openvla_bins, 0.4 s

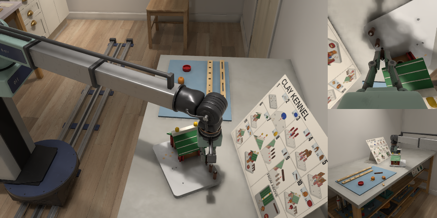R 144 159 975, 4 70 71, -100 3 3, 11. Camera 826, -4 -75 -66

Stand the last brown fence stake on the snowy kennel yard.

128 130 130 128 128 128 19
